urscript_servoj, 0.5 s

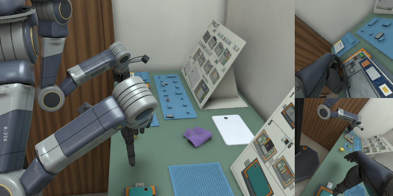R joints 82 34 -74 116 80 -105 -61, 318 -186 115, 0 9 -100, 3 100 9, 96, tips 15 -12 123, 21 106 124, 4 106 125, -13 107 122, -28 104 102. L joints 64 -12 -41 116 -42 -88 59, 302 391 14, 0 2 -100, 0 -100 -2, 15, tips 17 -26 107, 18 -67 108, 6 -45 62, -10 -43 56, -22 -42 51. Torso joints 582. Base. Camera 324 -816 559, 5 90 -44, 100 -7 -3
servoj([1.4385, 0.5850, -1.2969, 2.0197, 1.4037, -1.8272, -1.0733]) # right
rq_move(0) # right
set_thumb([0.015, -0.012, 0.123]) # right
set_index([0.021, 0.106, 0.124]) # right
set_middle([0.004, 0.106, 0.125]) # right
set_ring([-0.013, 0.107, 0.122]) # right
set_little([-0.028, 0.104, 0.102]) # right
servoj([1.1134, -0.2048, -0.7134, 2.0274, -0.7318, -1.5440, 1.0372]) # left
rq_move(216) # left
set_thumb([0.017, -0.026, 0.107]) # left
set_index([0.018, -0.067, 0.108]) # left
set_middle([0.006, -0.045, 0.062]) # left
set_ring([-0.010, -0.043, 0.056]) # left
set_little([-0.022, -0.042, 0.051]) # left
set_torso([0.582])
set_base([0.000, 0.000, 0.0000])

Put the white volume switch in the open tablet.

servoj([1.1125, -0.2011, -0.7152, 2.0257, -0.7315, -1.5470, 1.0389]) # left
rq_move(201) # left
set_thumb([0.017, -0.022, 0.107]) # left
set_index([0.018, -0.069, 0.108]) # left
set_middle([0.006, -0.045, 0.063]) # left
set_ring([-0.011, -0.043, 0.056]) # left
set_little([-0.022, -0.042, 0.050]) # left
set_base([0.000, 0.000, -0.0001])
